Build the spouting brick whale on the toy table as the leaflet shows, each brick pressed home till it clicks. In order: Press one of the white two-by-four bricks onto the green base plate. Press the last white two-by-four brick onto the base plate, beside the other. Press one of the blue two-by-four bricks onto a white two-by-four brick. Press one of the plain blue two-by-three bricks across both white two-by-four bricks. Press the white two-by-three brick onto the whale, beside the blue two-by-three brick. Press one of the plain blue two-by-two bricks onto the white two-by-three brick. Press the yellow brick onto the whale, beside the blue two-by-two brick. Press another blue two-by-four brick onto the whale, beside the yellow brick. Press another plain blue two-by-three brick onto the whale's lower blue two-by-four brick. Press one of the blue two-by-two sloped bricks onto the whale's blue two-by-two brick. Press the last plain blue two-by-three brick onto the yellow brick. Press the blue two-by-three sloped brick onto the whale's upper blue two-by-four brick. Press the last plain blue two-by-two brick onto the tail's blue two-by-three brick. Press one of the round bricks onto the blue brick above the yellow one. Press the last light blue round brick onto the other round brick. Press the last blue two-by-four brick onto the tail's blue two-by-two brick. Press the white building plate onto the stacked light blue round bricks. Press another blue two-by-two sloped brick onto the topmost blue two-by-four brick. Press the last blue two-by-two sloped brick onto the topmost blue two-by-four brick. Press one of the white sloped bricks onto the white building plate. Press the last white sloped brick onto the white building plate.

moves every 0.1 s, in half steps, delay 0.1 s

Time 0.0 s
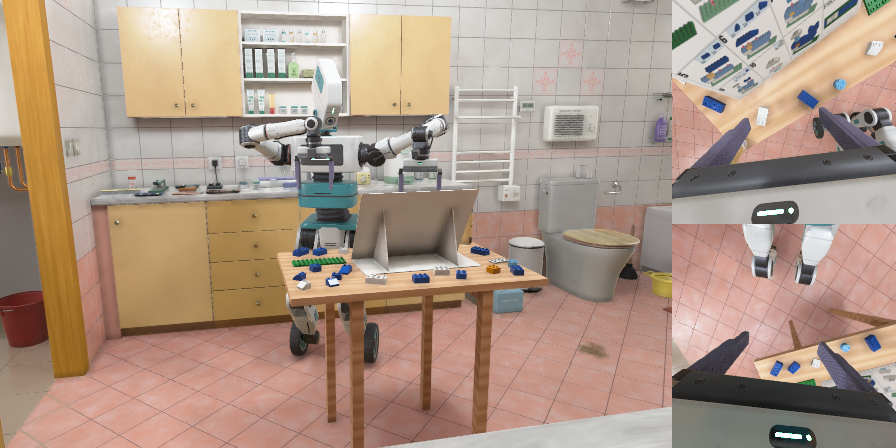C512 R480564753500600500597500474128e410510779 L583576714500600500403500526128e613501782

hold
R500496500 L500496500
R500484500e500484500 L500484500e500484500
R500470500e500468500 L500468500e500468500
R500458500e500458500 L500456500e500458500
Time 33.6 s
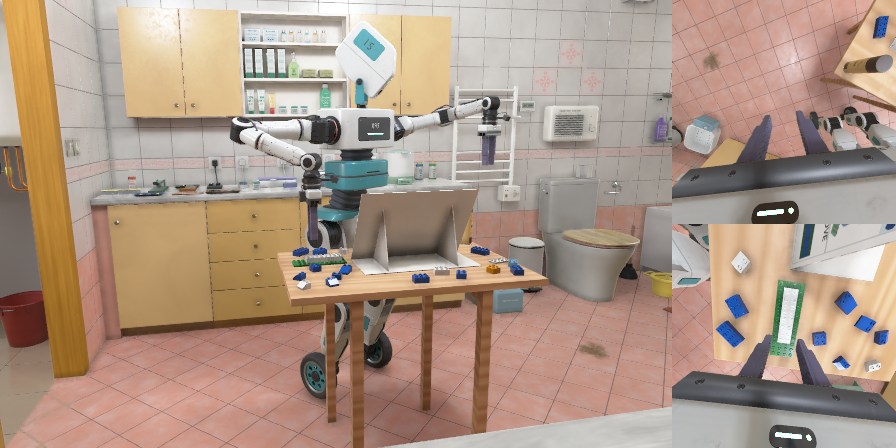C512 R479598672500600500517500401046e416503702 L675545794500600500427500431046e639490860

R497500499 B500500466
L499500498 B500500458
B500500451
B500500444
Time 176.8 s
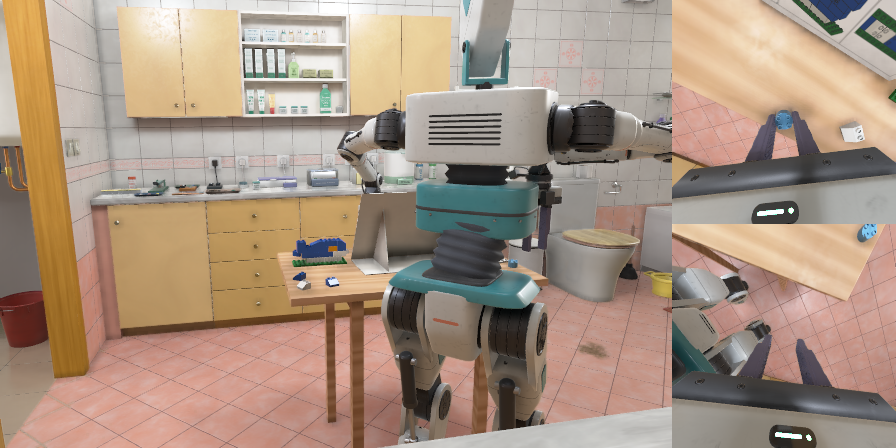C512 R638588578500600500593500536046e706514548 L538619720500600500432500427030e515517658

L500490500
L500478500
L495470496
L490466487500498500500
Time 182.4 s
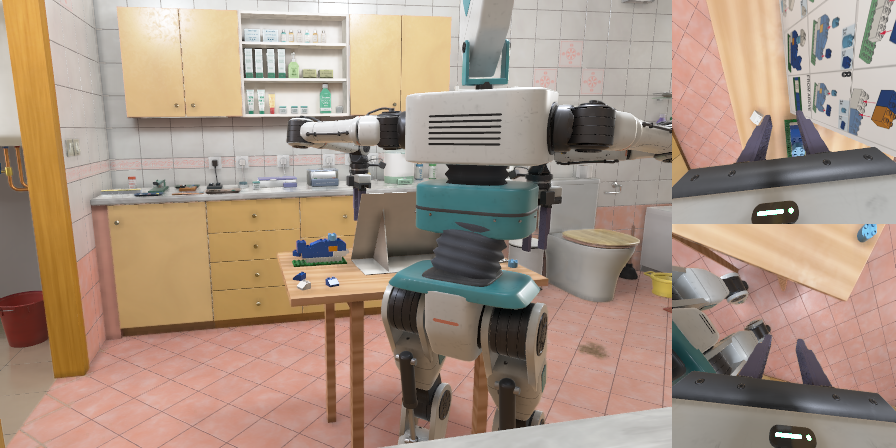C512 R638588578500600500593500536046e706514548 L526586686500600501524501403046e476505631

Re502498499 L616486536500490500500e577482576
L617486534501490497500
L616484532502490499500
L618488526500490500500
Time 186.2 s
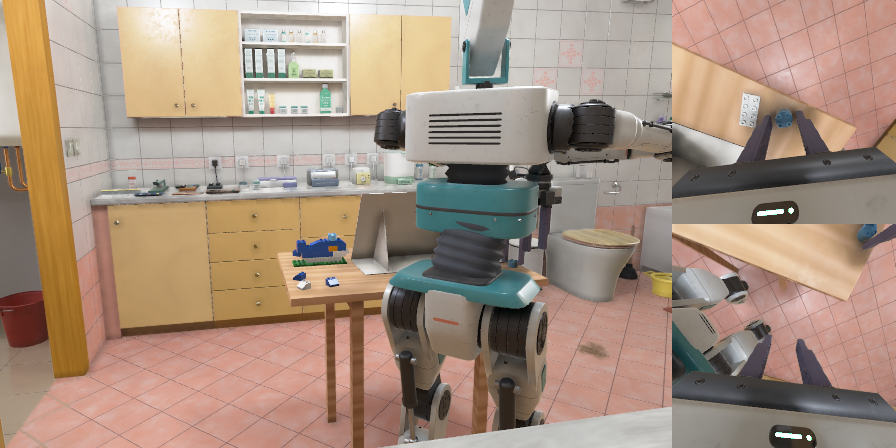C512 R638588578500600500593500536046e706513548 L652618650500600500568500427046e583522646

L499502503500500500460
L500500500
L500500500500500500469
hold
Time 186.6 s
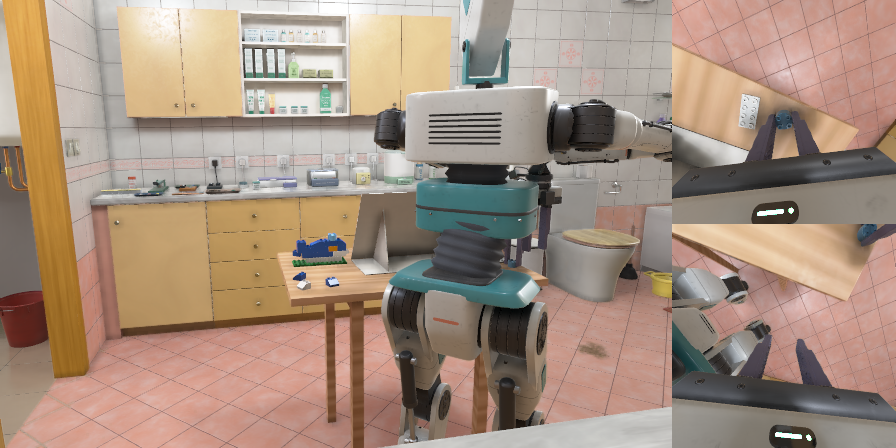C512 R638588578500600500593500536046e706513548 L652619650500600500568500427030e583523645

L500498500
L500488500
L501472502
L500448512e494464515
L499428528500502500500e494454517
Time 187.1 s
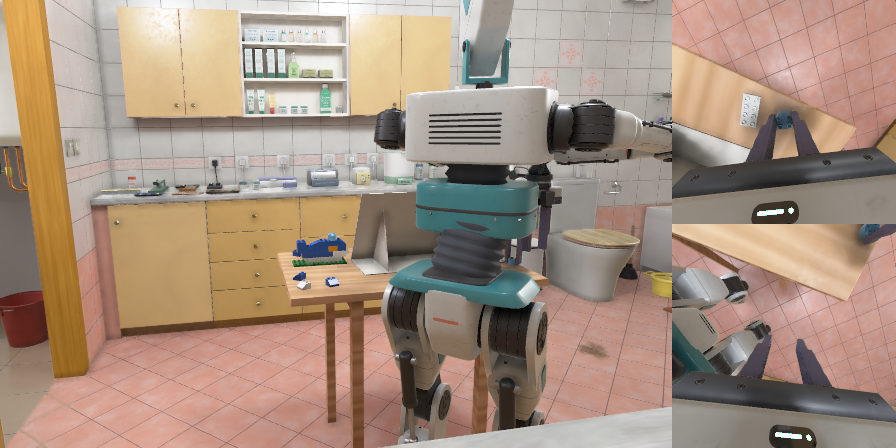C512 R638588578500600500593500536046e706513548 L652616650500600500568500426029e582521646

L497416552500506500500e489454517
L491414574498510501500
L480418591498510501500
L468426595500510500500
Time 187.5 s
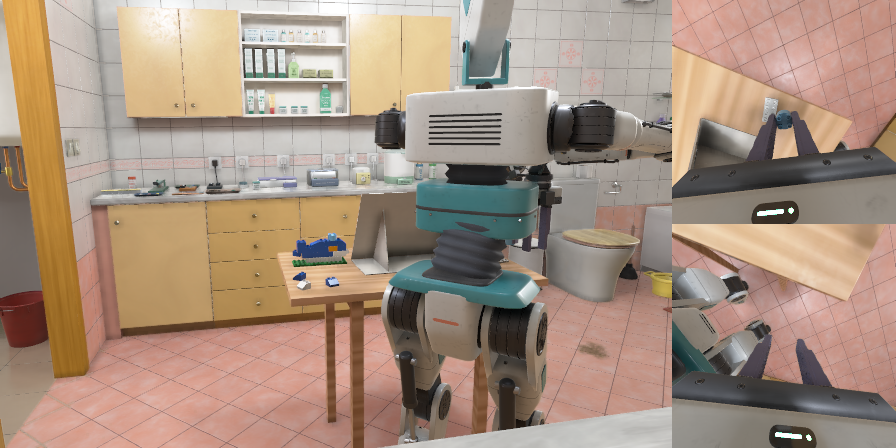C512 R638588578500600500593500536046e706513548 L651599661500600500564500424029e580511650

L455436596500510500500
L441444592501510502500
L423454584501512502500e442472528
L407464572500512500500e425470530
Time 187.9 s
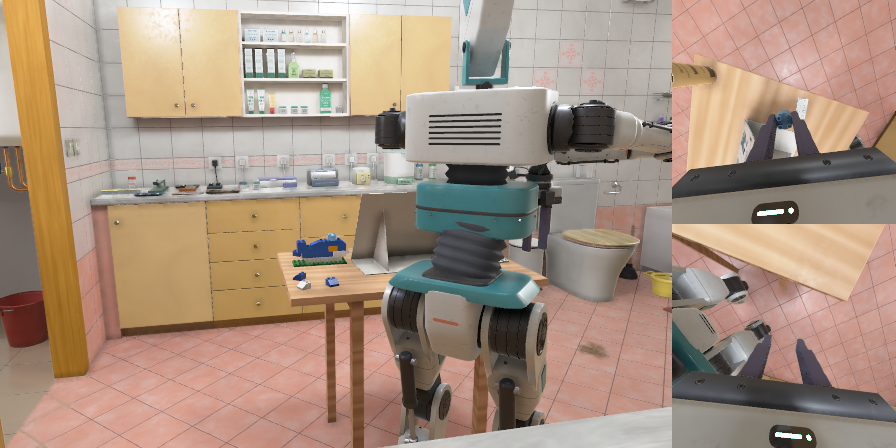C512 R638588578500600500593500536046e706513548 L642584682500600500558500419029e573506654

L393476555500510500500
L385486541501510502500
L379496526501510502500
L376502512498510501500
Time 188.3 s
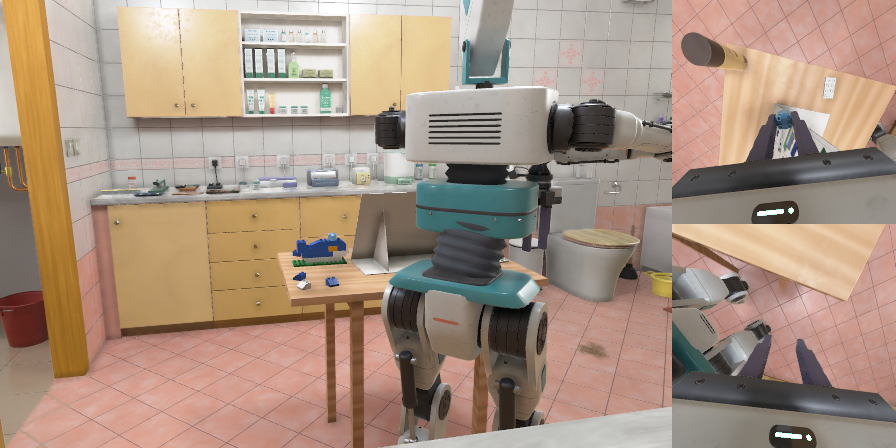C512 R638588578500600500593500536046e706513547 L619578695500600500551500414029e553501661

L375506501498510501500e380492498
L374510492498510501500e381494488
L375514485498510501500e383500478
L376514479498510501500e387504469
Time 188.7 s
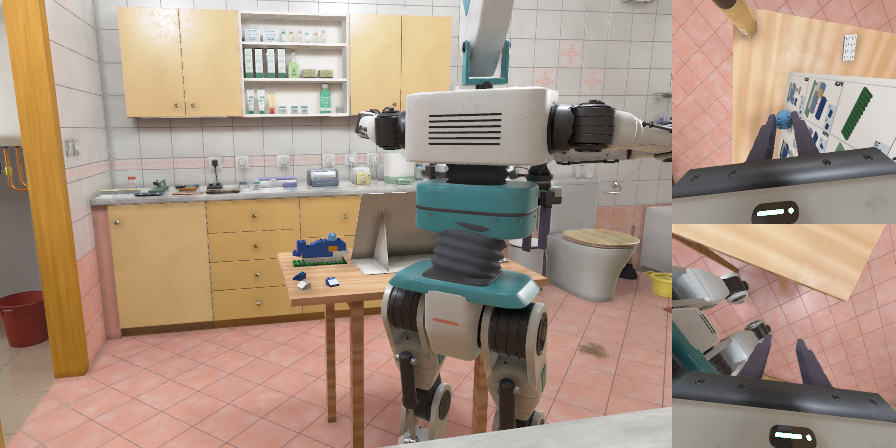C512 R638588578500600500593500536046e706513547 L592580696500600500544500410029e526500661

L379516476498510501500e391506460
L380516473499510503500
L379516471499512503500
L380516468498512501500
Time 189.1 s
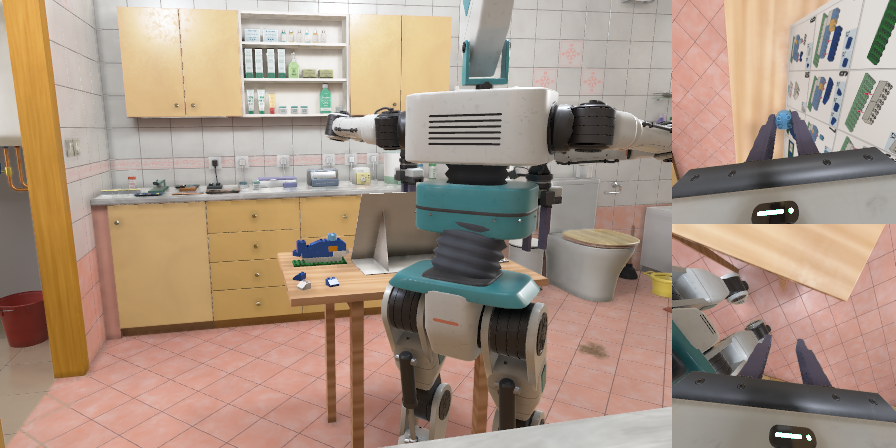C512 R638588578500600500593500536046e707513547 L565583691500600500537500407029e501501653

L380514466498510501500
L379514464500510500500
L379512464500510500500
L379510464499510503500
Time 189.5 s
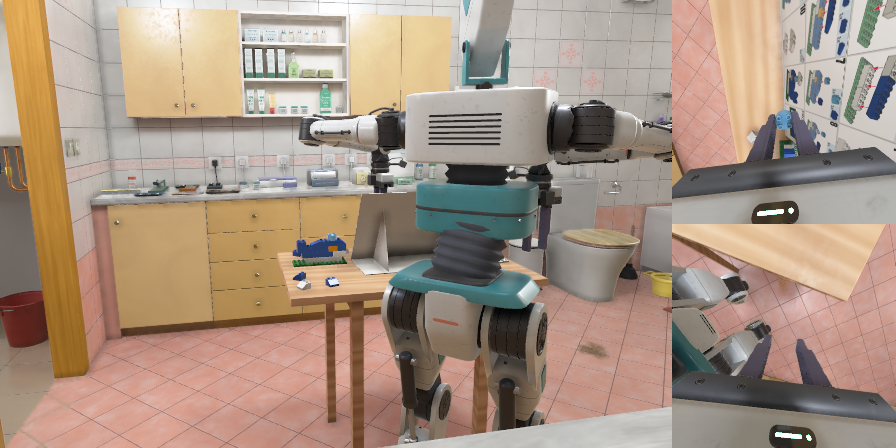C512 R638588578500600500593500536046e706513547 L538586684501600500529500404029e481504637

L380508466499510503500
L382506469498510501500e455516411
L395502476498508501500e465512425
L414500481500508500500e479510441
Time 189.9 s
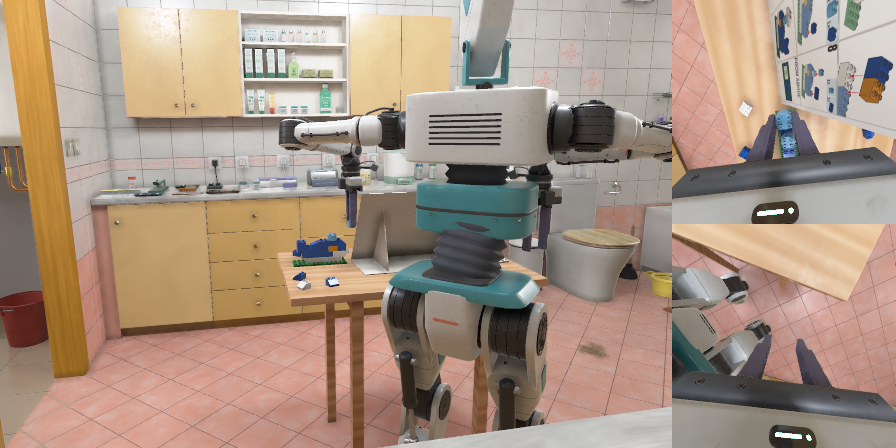C512 R638588578500600500593500536046e706513547 L512588677500600500521500402029e468507617

L439502488499506503500e487502464
L465506494e495500482
L485506497
hold
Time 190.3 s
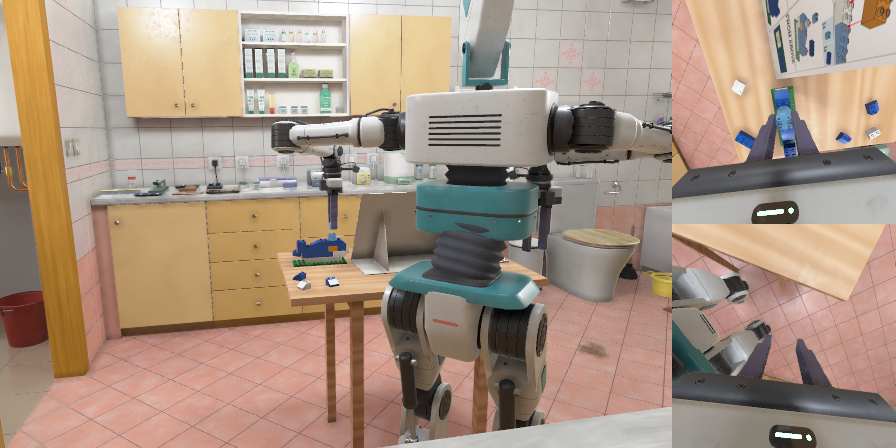C512 R638588578500600500593500536046e706513548 L497589674500600500517500401029e464508608

hold
hold
L501510502500502500500
L501520502
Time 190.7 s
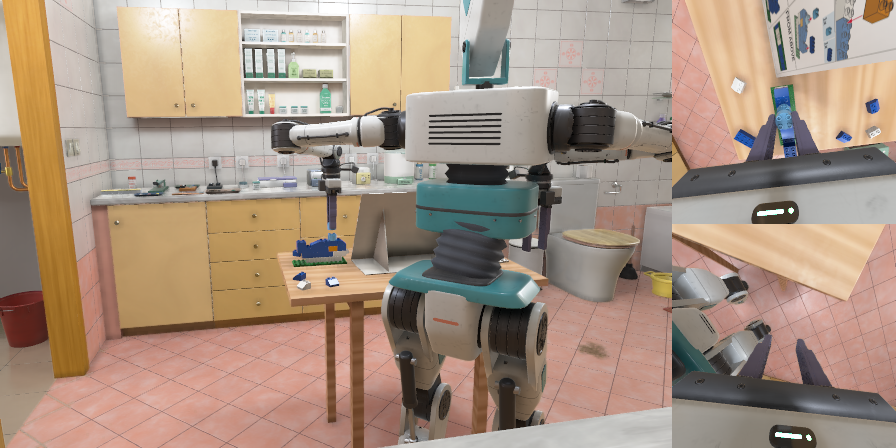C512 R638588578500600500593500536046e706513548 L497589674500600500517500401029e464508608

L501522502
L501518502502500499500
L500514500
L501510497
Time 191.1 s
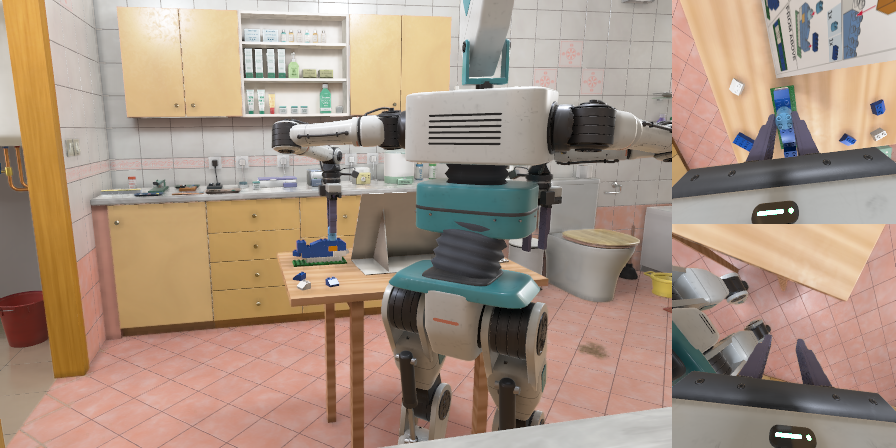C512 R638588578500600500593500536046e706513548 L497593674500600500516500401029e464508609

L501514497
L501516497497500499500
L501516497
hold
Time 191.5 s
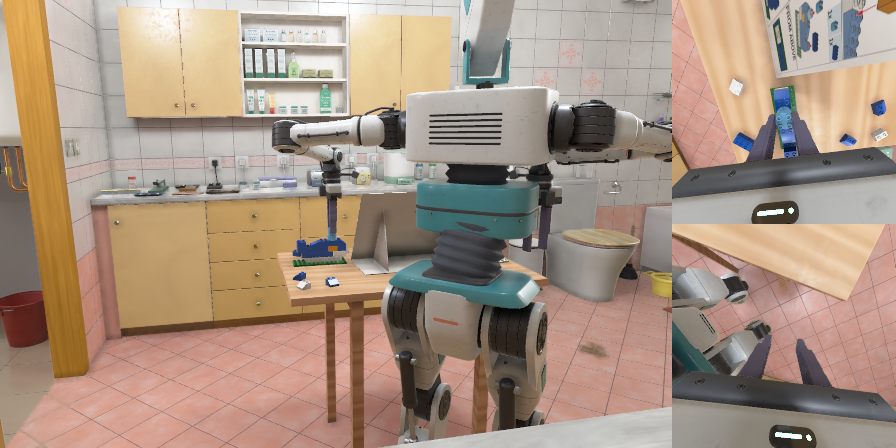C512 R638588578500600500593500536046e706513548 L497593674500600500516500401029e464507609

hold
L501512497
hold
L500506500500500500500
L500502500500500500517
L501500502
